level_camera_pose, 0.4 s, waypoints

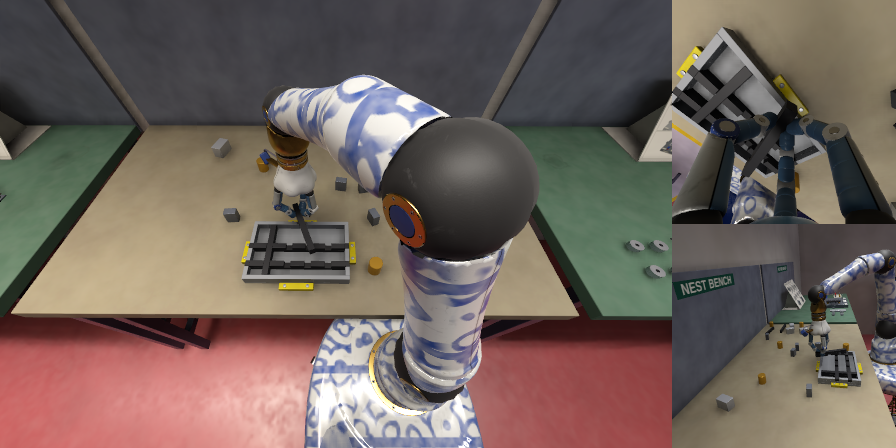R -88 477 371, -3 100 -5, 93 4 37, 8, tips 0 -17 146, 6 8 142, -5 8 142. Base. Head 0 55. Camera 1416, 0 82 57, 100 0 0
R478619343497600495593504537008t500500500i500500500m500500500 B500500500 E500500

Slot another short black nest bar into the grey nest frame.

R474624335494600495600506502000t500520489i486488489m515487488 E499500
